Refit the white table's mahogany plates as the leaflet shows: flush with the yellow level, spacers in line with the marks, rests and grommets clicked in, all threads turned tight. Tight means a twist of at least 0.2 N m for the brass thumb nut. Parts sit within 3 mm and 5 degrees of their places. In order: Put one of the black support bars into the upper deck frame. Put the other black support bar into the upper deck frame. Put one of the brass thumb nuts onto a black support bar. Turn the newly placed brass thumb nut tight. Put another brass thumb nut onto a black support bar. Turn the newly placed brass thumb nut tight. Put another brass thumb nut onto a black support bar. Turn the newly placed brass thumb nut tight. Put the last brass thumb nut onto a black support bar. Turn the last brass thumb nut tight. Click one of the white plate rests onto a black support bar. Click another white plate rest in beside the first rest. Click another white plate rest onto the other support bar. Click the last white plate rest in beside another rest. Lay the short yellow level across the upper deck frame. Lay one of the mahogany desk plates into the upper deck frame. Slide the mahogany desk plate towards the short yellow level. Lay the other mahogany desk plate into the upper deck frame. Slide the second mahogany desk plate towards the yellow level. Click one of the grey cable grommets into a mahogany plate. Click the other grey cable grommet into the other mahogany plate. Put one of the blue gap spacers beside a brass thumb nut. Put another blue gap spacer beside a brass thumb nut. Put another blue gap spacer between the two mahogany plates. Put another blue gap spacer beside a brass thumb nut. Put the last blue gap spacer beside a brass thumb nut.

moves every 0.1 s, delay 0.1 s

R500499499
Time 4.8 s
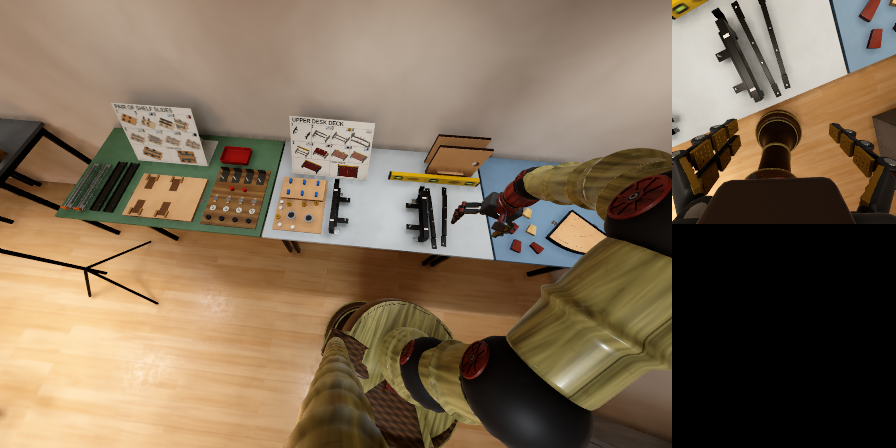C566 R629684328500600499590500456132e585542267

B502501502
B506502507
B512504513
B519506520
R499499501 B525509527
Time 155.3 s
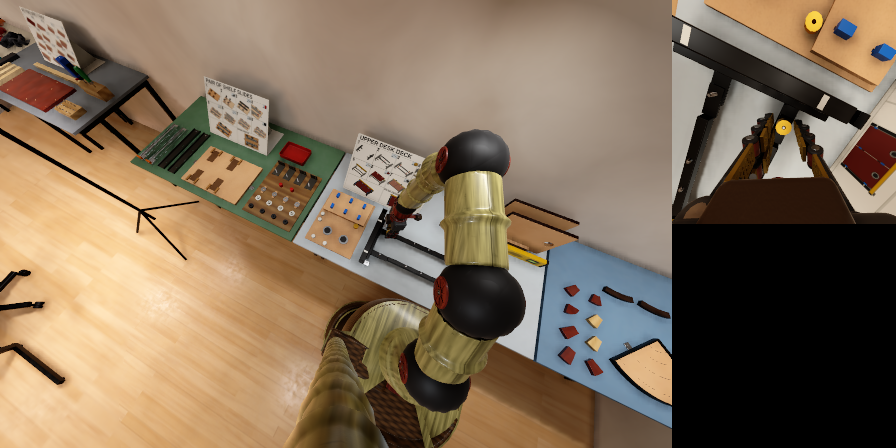C566 R569745347500600500486500599032e565577312

R500499499501437500468
R500498498500437500500
R501498498500441499500
R501498499500461499500
hold
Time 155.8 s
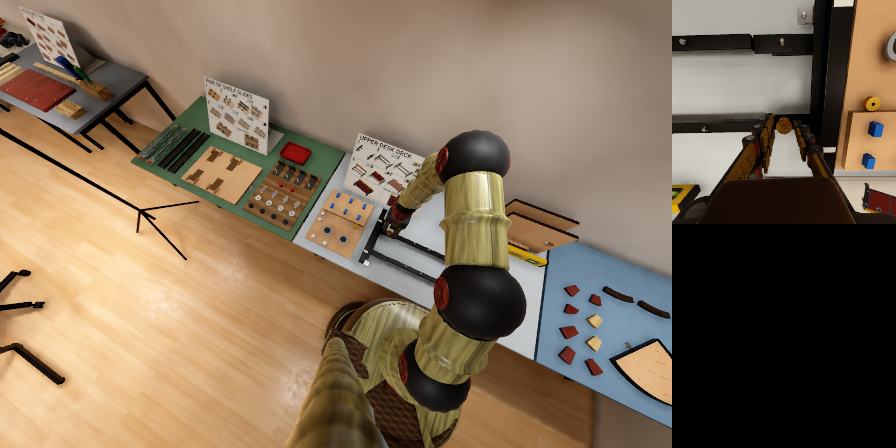C566 R569745347500600500406500535031e565577312

hold
R501498498
hold
hold
R501498498500525501500
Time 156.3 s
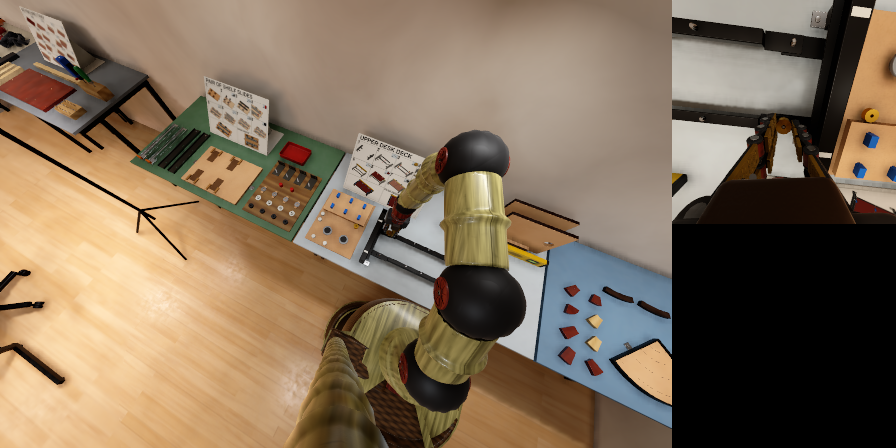C566 R569745347500600500404500530023e565577312

R501498498501550501500
R501498498501563500500
R500498498500564500500
R500498498500564501500
R500498498500563501500
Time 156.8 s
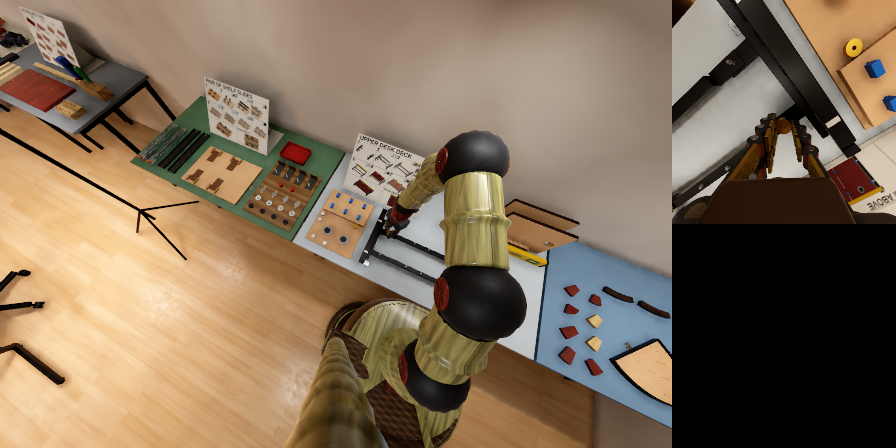C566 R570745347501600500463500593023e565577311

R500498498500563501500
R500498498501563501500
R500498499501564501500
R500498499501564501500
R500498499500564501500
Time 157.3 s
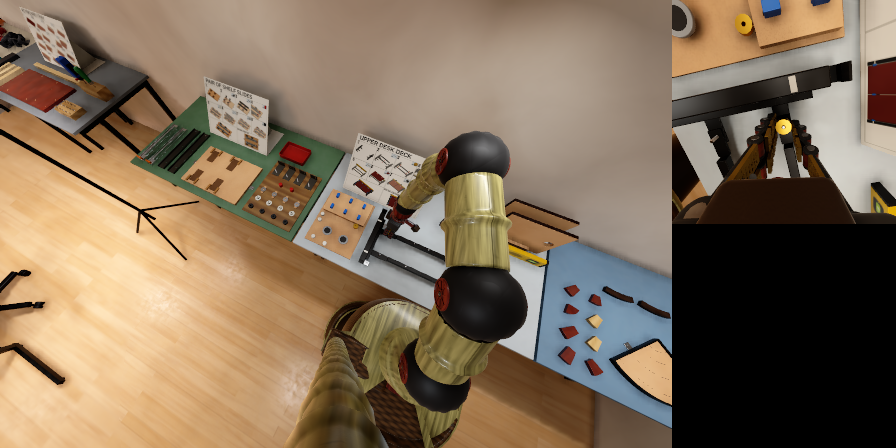C566 R569746347500600500567500574023e565577311

R500498500500563501500
R500498500500563501500
R500498500501563501500
R500498500501564501500
R500498500501564501500
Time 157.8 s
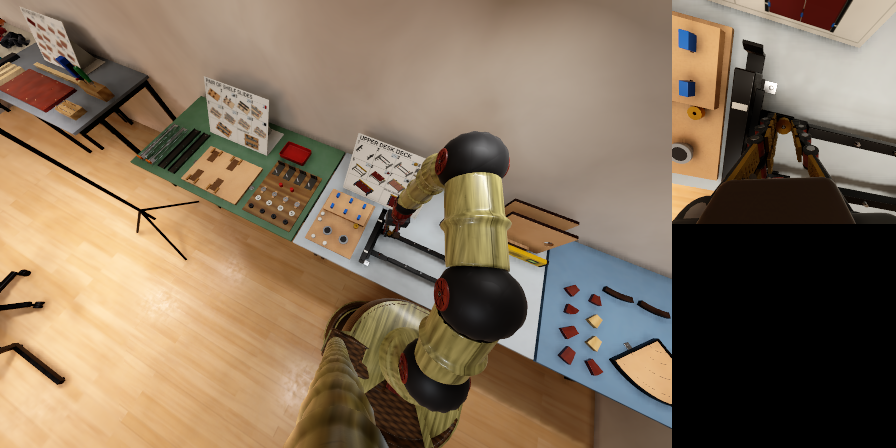C566 R569746347500600500596500472023e565577311

R500497500501564501500
R501497500501563501500
R501497500501563501500
R501497500501564500500
R501497500501564500500
